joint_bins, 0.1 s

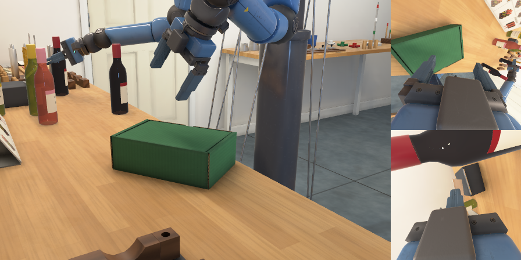R joints 47 5 77 56 -27 27, 527 -574 153, 85 -37 -37, -34 14 -93, 0. L joints 28 4 108 36 -110 -2, 459 272 214, 22 -51 -83, 15 -82 55, 94. Torso joints 811. Base. Camera 859 1027 371, -50 -81 -30, -85 52 0

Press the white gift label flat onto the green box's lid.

128 128 128 128 128 128 0 128 128 128 128 128 128 255 128 128 128 128
